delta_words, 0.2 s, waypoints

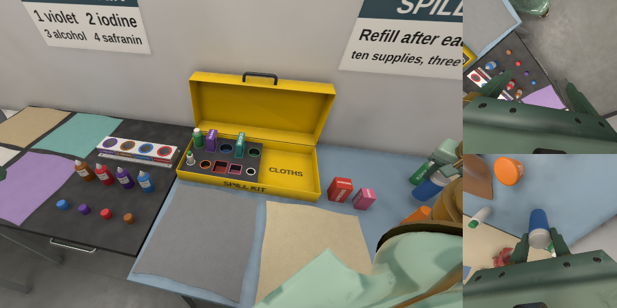R 566 449 337, 19 97 16, -63 -1 78, 42. L -418 249 171, 0 100 0, -85 0 -52, 110. Base. Head -31 46. Camera 568, 0 72 70, 100 0 0

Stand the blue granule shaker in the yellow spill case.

R left 10 up 40 away 10 tipaway 0 close 6 L down 1 B500500500
